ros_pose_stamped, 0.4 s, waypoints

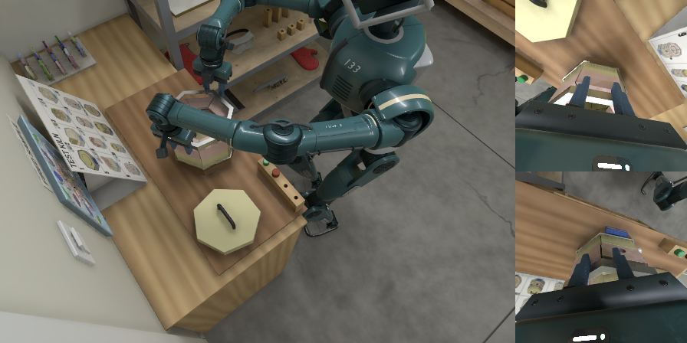R 475 -119 995, 5 8 -100, -83 56 0, 41. L 605 72 997, -5 -7 -100, 83 -56 0, 40. Base. Camera 509 635 1872, -11 -44 -89, -98 21 2
right_pose: {position: {x: 0.4753, y: -0.1195, z: 0.9952}, orientation: {x: -0.470, y: 0.882, z: 0.023, w: 0.042}}
right_gripper: {position: 0.0406}
left_pose: {position: {x: 0.6048, y: 0.0723, z: 0.9967}, orientation: {x: 0.883, y: 0.468, z: -0.040, w: 0.019}}
left_gripper: {position: 0.0399}
base: {forward: 0.0000, left: 0.0000, turn_left: 0.000}

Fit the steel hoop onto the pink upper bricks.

right_pose: {position: {x: 0.4754, y: -0.1181, z: 0.9895}, orientation: {x: -0.470, y: 0.881, z: 0.023, w: 0.049}}
right_gripper: {position: 0.0404}
left_pose: {position: {x: 0.6039, y: 0.0690, z: 0.9900}, orientation: {x: 0.883, y: 0.467, z: -0.043, w: 0.029}}
left_gripper: {position: 0.0403}
